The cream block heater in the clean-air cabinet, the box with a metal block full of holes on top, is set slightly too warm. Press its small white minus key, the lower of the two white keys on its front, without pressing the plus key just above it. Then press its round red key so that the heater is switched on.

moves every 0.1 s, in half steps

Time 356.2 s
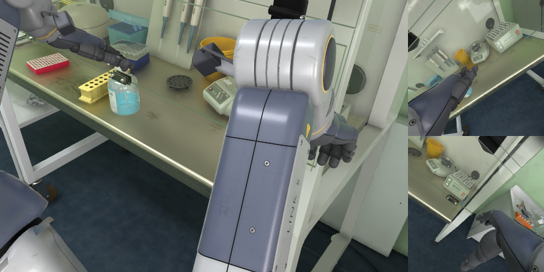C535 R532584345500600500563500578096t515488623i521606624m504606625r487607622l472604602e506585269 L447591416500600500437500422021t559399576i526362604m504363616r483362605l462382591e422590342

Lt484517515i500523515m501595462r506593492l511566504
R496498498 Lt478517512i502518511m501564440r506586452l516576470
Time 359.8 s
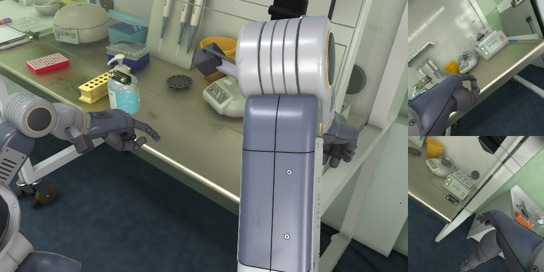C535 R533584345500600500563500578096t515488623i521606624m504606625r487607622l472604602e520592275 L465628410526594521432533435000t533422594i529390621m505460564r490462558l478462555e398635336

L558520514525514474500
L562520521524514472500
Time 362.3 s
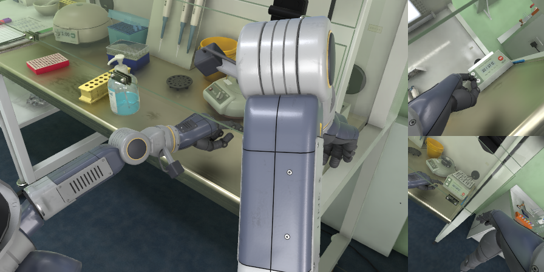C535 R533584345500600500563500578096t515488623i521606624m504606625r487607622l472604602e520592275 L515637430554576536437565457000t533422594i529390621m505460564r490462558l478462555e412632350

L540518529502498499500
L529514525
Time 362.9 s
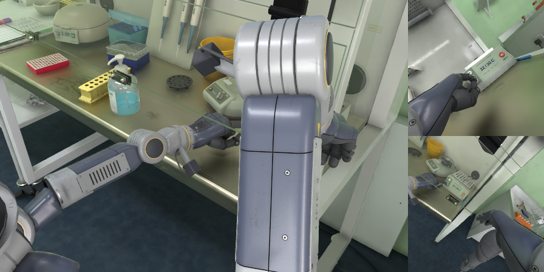C535 R532584345500600500563500578096t515488623i521606624m504606625r487607622l472604602e520591275 L521639435555574538439567458000t533422594i529393622m505460564r490462558l478462555e417628357

Li499497499
Li499496499
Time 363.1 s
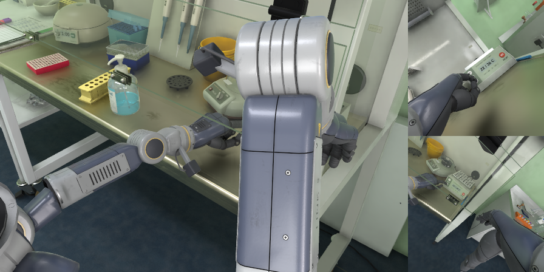C535 R532584345500600500563500578096t515488623i521606624m504606625r487607622l472604602e520592275 L521639435555574538439567458000t533422594i529393622m505460564r490462558l478462555e417628357

R498500501 L500504503i499495498
L491500492
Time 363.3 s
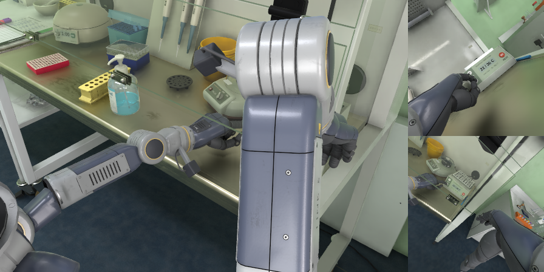C535 R533584345500600500563500578096t515488623i521606624m504606625r487607622l472604602e520592275 L521640435555574538439567458000t533422594i529391622m505460564r490462558l478462555e417629357

L485492479i500495498e500498472
L493484461498502501500e502494462
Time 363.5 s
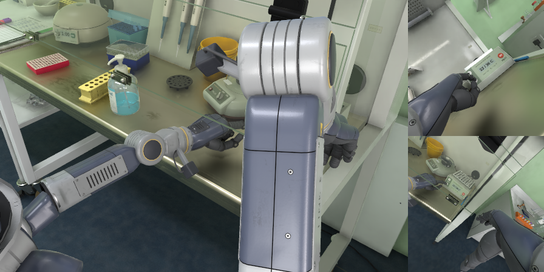C535 R533584346499600500563500578096t515488623i521606624m504606625r487607622l472604602e520592275 L520639432555575537438566458000t533422594i528388620m505460564r490462558l478462555e416629354

L512480446500504500500i500501501
L539482441502506499500i500502501
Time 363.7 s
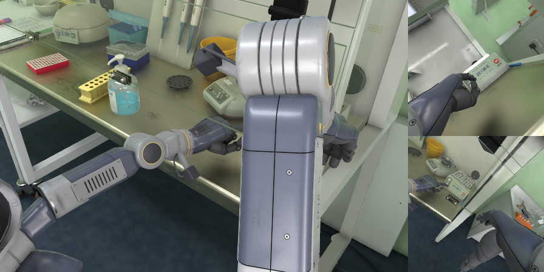C535 R533584345500600500563500578096t515488623i521606624m504606625r487607622l472604602e520592275 L522637426556575537438567459000t533422594i529389621m505460564r490462558l478462555e417628350

L563486442502508496500
L574492445502510496500
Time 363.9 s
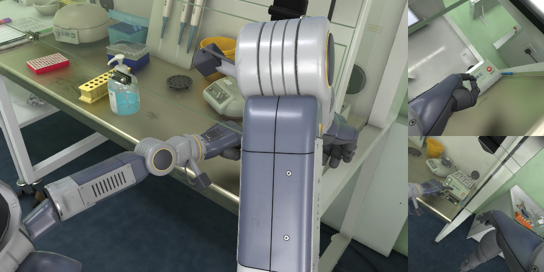C535 R533584345500600500563500578096t515488623i521606624m504606625r487607622l472604602e520592275 L530636419558574535437568462000t533422594i528390621m505460564r490462558l478462555e420624347

L574494451502508496500
L565496469503506497500
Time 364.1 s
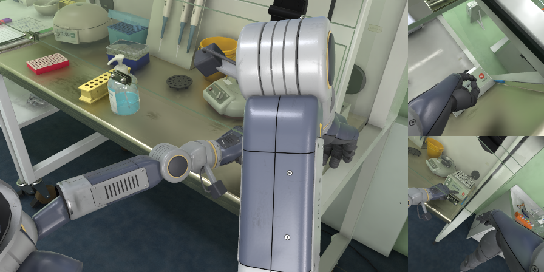C535 R533584345500600500563500578096t515488623i521606624m504606625r487607622l472604602e520592275 L538635414560573534437569464000t533422594i529390621m505460564r490462558l478462555e424620347

L554500483503504497500
L537506503
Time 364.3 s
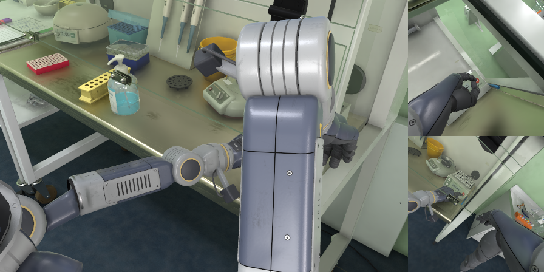C535 R533584345500600500563500578096t515488623i521606624m504606625r487607622l472604602e520592275 L544636413561572534437569465000t533422594i529390621m505460564r490462558l478462555e429615348

L523508515
L514506520
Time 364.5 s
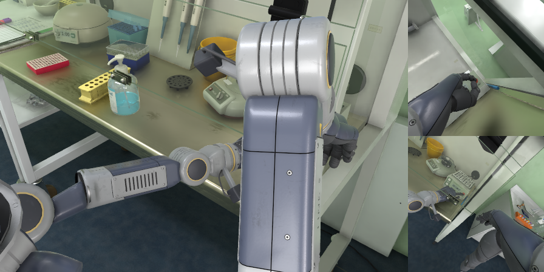C535 R533584345500600500563500578096t515488623i521606624m504606625r487607622l472604602e520592275 L546637416561572534437570465000t533422594i529390621m505460564r490462558l478462555e431612351

L509504516
L504502507
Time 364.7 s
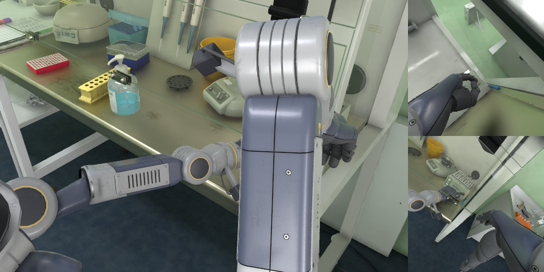C535 R532584345500600500563500578096t515488623i521606624m504606625r487607622l472604602e520592275 L547637416561571534437570466000t533422594i529392622m505460564r490462558l478462555e432611353

hold
L500502506498500501500
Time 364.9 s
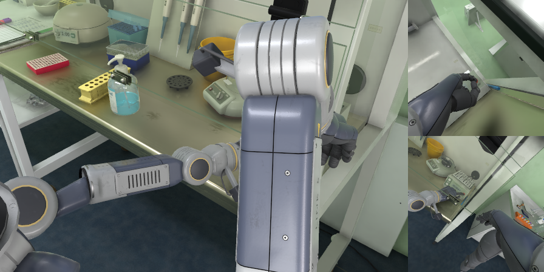C535 R532584345500600500563500578096t515488623i521606624m504606625r487607622l472604602e520592275 L548637416561571534438570466000t533422594i529391622m505460564r490462558l478462555e432611354

hold
L497504505i500498499
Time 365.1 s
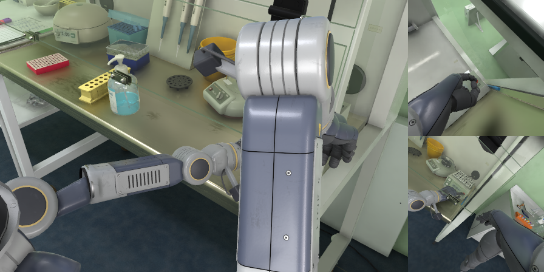C535 R533584345500600500563500578096t515488623i521606624m504606625r487607622l472604602e520592275 L548637416562571534438571466000t533422594i529391622m505460564r490462558l478462555e432612354

L494502502
L483496489
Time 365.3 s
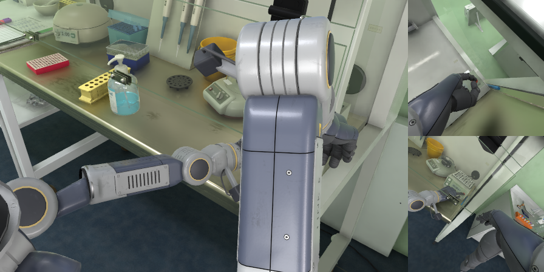C535 R533584345500600500563500578096t515488623i521606624m504606625r487607622l472604602e520592275 L547637416561571534437570466000t533422594i530389621m505460564r490462558l478462555e432612354

L466488471i499499500
L436484457i499500500
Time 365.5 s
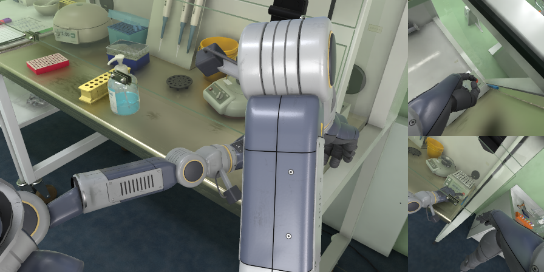C535 R533584346499600500563500578096t515488623i521606624m504606625r487607622l472604602e520592275 L543636413561572534437570466000t533422594i529389621m505460564r490462558l478462555e429614349

L412486451i500501501
L400492453
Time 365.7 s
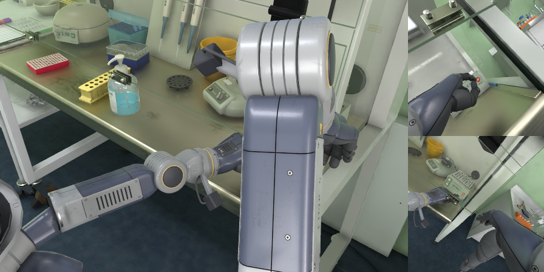C535 R533584345500600500563500578096t515488623i521606624m504606625r487607622l472604602e520592275 L535635408561572534437570466000t533422594i529389621m505460564r490462558l478462555e422621342

L396496457
L394498461e412546454
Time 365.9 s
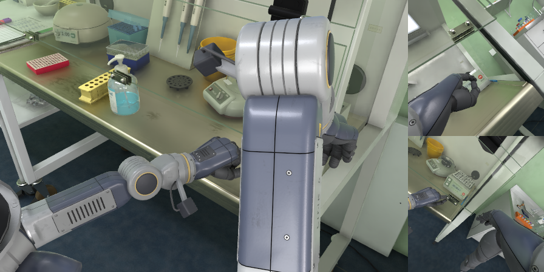C535 R533584345500600500563500578096t515488623i521606624m504606625r487607622l472604602e520592275 L522634403561572534437570466000t533422594i529390622m505460564r490462558l478462555e412628337

L394500461
L396500460
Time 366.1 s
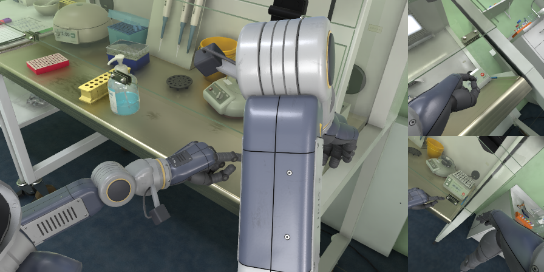C535 R533584345500600500563500578096t515488623i521606624m504606625r487607622l472604602e520592275 L510635399561571534437570466000t533422594i529390622m505460564r490462558l478462555e402632332

L403500462
L428498474
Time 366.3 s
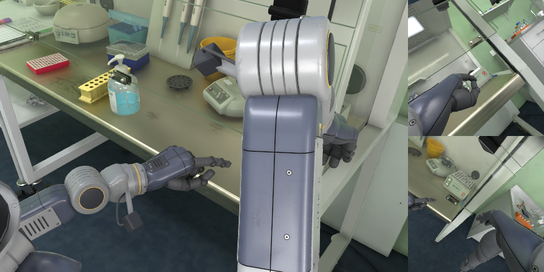C535 R533584345500600500563500578096t515488623i521606624m504606625r487607622l472604602e520592275 L502634395561571534437570466000t533422594i529390622m505460564r490462558l478462555e391635330

L459498485e455514506
L474500491e449534558
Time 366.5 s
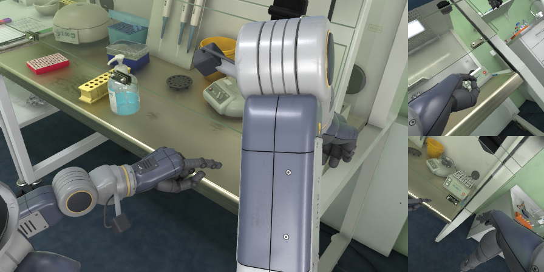C535 R532584345500600500563500578096t515488623i521606624m504606625r487607622l472604602e520592275 L498634394561571534437570466000t533422594i529390622m505460564r490462558l478462555e385637330

L478502492e446542585
L483502496e467524554
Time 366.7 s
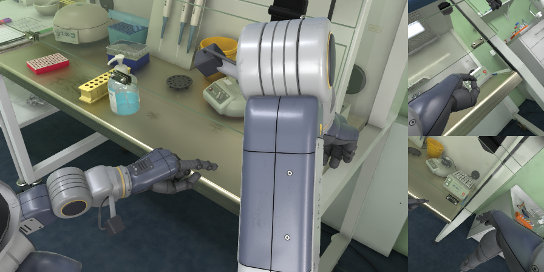C535 R533584346500600500563500578096t515488623i521606624m504606625r487607622l472604602e520592275 L495635393561572534437570466000t533422594i529390622m505460564r490462558l478462555e379642340

hold
hold
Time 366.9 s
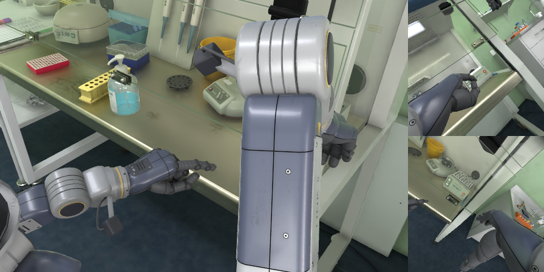C535 R533584345500600500563500578096t515488623i521606624m504606625r487607622l472604602e520592275 L495634393561572534437570466000t533422594i529390622m505460564r490462558l478462555e378643342

hold
hold
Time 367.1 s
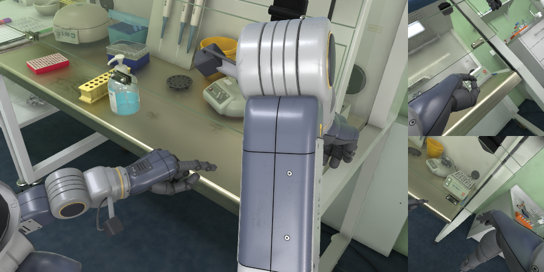C535 R533584345500600500563500578096t515488623i521606624m504606625r487607622l472604602e520592275 L495635392561572534437570466000t533422594i529390622m505460564r490462558l478462555e378643342

hold
hold
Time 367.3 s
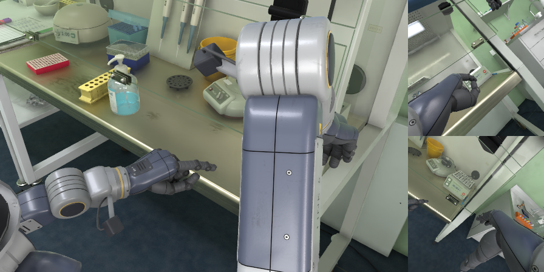C535 R533584345500600500563500578096t515488623i521606624m504606625r487607622l472604602e520592275 L495635393561572534437570466000t533422594i529390622m505460564r490462558l478462555e378643342

hold
hold
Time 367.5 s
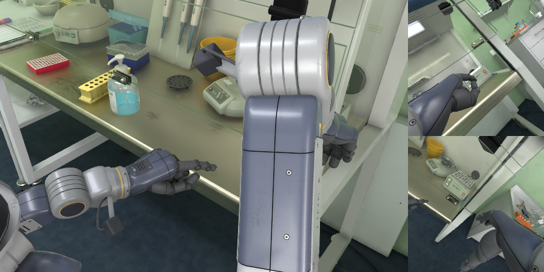C535 R533584345500600500563500578096t515488623i521606624m504606625r487607622l472604602e520592275 L495635393561572534437570466000t533422594i529390622m505460564r490462558l478462555e378643342

hold
hold
hold
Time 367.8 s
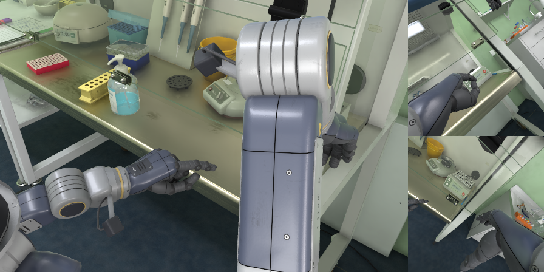C535 R533584345500600500563500578096t515488623i521606624m504606625r487607622l472604602e520592275 L495635393561572534437570466000t533422594i529390622m505460564r490462558l478462555e378643341

hold
hold
hold
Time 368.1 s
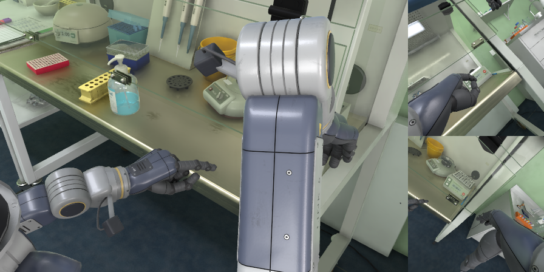C535 R533584345500600500563500578096t515488623i521606624m504606625r487607622l472604602e520592275 L495635393561572534437570466000t533422594i529390622m505460564r490462558l478462555e378643341

done
